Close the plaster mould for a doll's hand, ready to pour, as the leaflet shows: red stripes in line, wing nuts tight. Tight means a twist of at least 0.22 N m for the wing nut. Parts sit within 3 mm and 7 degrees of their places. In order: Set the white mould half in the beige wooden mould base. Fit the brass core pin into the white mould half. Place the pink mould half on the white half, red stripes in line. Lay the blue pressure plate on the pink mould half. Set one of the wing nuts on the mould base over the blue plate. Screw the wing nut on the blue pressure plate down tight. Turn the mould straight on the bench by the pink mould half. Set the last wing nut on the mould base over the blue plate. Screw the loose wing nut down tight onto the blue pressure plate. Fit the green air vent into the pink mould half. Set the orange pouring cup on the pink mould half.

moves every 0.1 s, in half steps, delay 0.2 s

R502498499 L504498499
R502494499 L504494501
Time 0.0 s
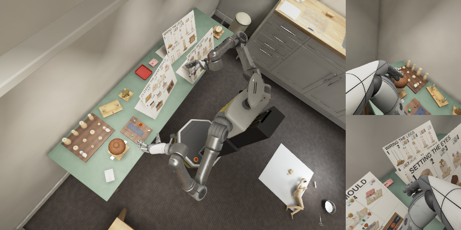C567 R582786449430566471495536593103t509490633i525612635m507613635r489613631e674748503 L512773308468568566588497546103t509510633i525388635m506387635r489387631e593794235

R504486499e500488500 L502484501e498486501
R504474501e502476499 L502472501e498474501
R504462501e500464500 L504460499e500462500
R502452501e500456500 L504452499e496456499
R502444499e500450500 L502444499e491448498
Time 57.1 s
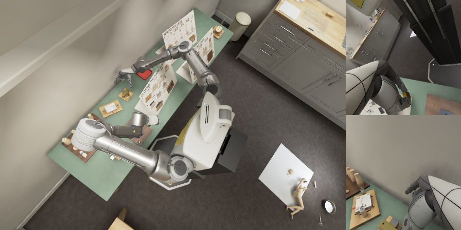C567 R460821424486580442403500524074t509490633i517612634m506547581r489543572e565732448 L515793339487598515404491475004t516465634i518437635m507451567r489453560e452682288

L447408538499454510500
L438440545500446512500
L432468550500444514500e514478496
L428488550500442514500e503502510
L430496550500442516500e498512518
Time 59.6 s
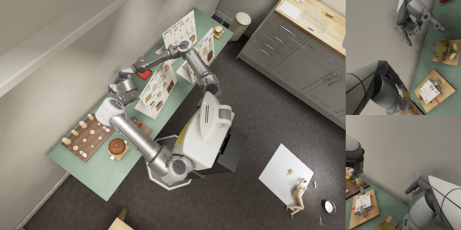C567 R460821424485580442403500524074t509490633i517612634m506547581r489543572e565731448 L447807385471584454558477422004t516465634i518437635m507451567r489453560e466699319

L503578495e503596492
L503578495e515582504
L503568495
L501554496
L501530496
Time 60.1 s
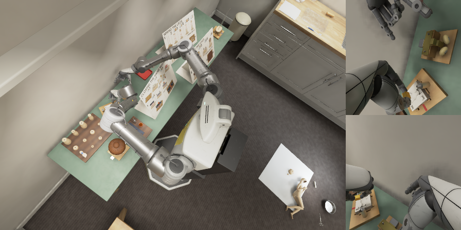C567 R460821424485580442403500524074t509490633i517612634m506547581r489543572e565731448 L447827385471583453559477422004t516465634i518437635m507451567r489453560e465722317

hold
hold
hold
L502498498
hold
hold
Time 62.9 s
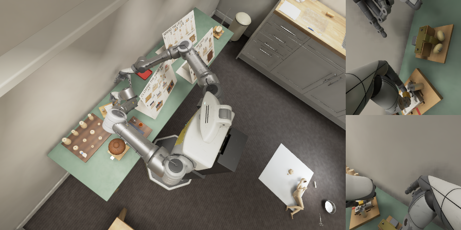C567 R460821424485580442403500524074t509490633i517612634m506547581r489543572e565731448 L447833385470584454559478422004t516464634i517436636m507451567r489453560e467729318

hold
L501502496
L502502498
L502502502t502489497
L502502502502500498500
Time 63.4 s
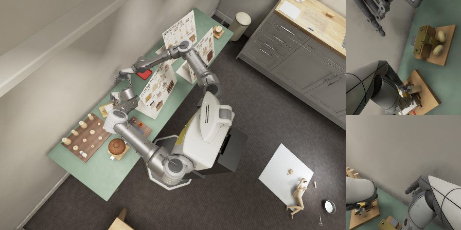C567 R460821424485580442403500524074t509490633i517612634m506547581r489543572e565731448 L447835386472584455561480424004t516464634i517437636m507451567r489453560e468732318

L502500502503500495500
L498500498509500489500
L495500497513500480500
L493500493517498475500
L493500491519498475500e471498464
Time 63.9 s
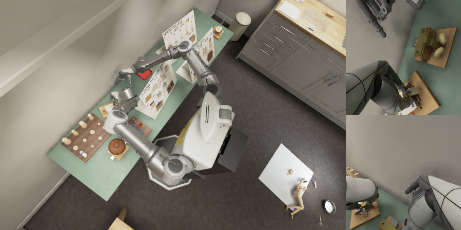C567 R460821424485580442403500524074t509490633i517612634m506547581r489543572e565731448 L447835387474586457561480423004t516465634i517438635m507451567r489453560e467732317

L494502489519498479500
L494504489520498481500
L496506488516500486500
L499506490513500492500
L501506492
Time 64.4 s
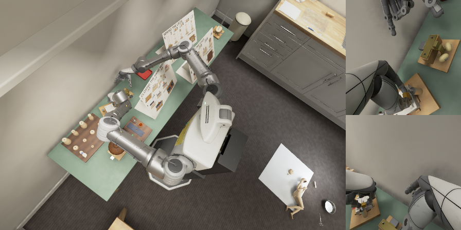C567 R460821424485580442403500524074t509490633i517612634m506547581r489543572e565731448 L446835386492595471558481421004t516465634i517438635m507451567r489453560e460731306

L501506494502500498500
L501506494
hold
hold
hold
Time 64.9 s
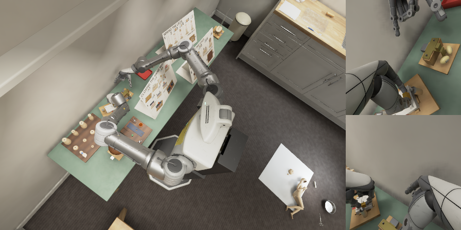C567 R460821424485580442403500524074t509490633i517612634m506547581r489543572e565732448 L446835386495597477557484420004t516465634i517438635m507451567r489453560e457732302

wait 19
L501506494498500500500
L504508497489498506500
L504510501481496511500
L506510501485496508500
L504508499
L503508495499500496500
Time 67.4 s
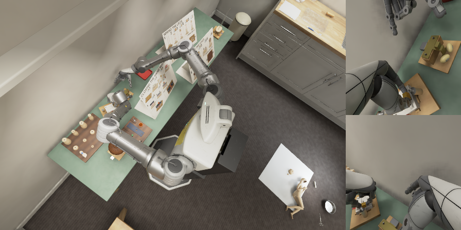C567 R460821424485580442403500524074t509490633i517612634m506547581r489543572e565731448 L446835387491595470559481422004t516466634i517439635m507451567r489453560e460731306

L501508494503500492500
L501510492509500489500
L499512490513500488500
L500512488513500490500t501487496i501507498
L500512488511498492500
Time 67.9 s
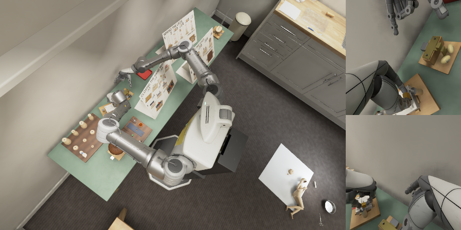C567 R460821424485580442403500524074t509490633i517612634m506547581r489543572e565732448 L446835386495596472559480422004t516466634i517439635m507451567r489453560e459731306

hold
L503512492501500496500
hold
hold
hold
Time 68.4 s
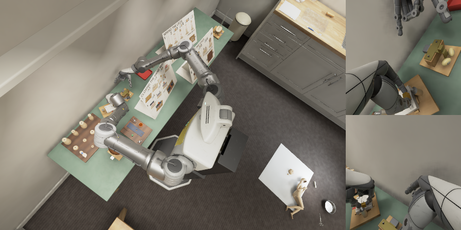C567 R460821424485580442403500524074t509490633i517612634m506547581r489543572e565732448 L446835386500598480559484421004t516466634i517439635m507451567r489453560e457733300

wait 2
L503508494496500503500
L505502495493502505500e509494521
L506500497487502512500
L508500497482502519500t501487496i501509497
L508500499479504523500
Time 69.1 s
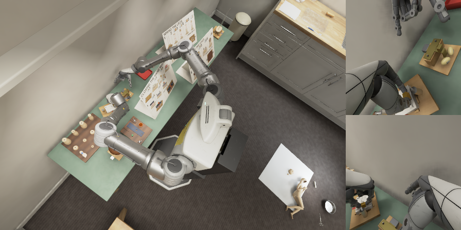C567 R460821424485580442403500524074t509490633i517612634m506547581r489543572e565732448 L446835386497597477558483421004t516465634i517438636m507451567r489453560e457732301

L510502501477504523500
L508500499477504523500
L508500499481504521500t501488497e537504549
L506500499484504516500t501489497e531504538
L506498499489502512500
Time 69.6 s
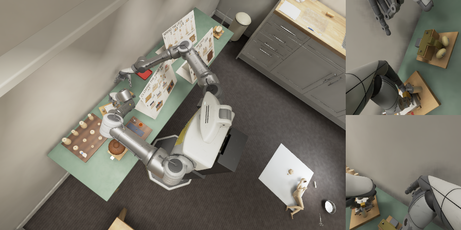C567 R460821424485580442403500524074t509490633i517612634m506547581r489543572e565731448 L447835386480590462560480422004t516464633i517437636m507451567r489453560e464731312

hold
Lt501489497
Lt501489497
Lt501489497i502511496
Lt501489497
Lt501489497
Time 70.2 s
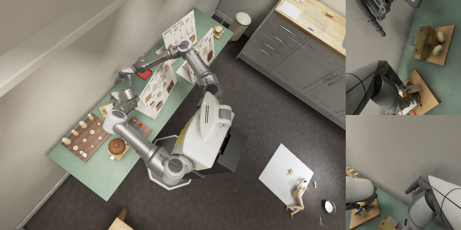C567 R460821424485580442403500524074t509490633i517612634m506547581r489543572e565731448 L447835386472585455560479423003t516464634i517437636m507451567r489453560e468731317

Lt501489497
Lt501489497
Lt501489497
Lt500489497
Lt500489497
Lt500489497
Lt500489497
Lt500489497
Lt500489497
L502498498498502500500t500489497
L502496498496502503500t500489497
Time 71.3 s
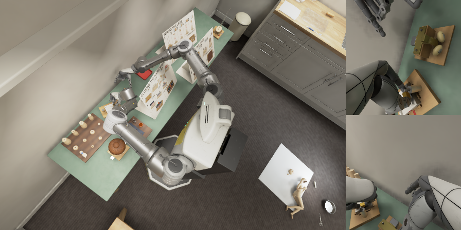C567 R460821424485580442403500524074t509490633i517612634m506547581r489543572e565731448 L447835386472585455560479423003t516464634i517437636m507451567r489453560e468731317

L502498498496502503500t500489497
L502500498498502502500t500489497
L502504498t500489497e503522494
Lt500489497e500526488
L499502496t500489496
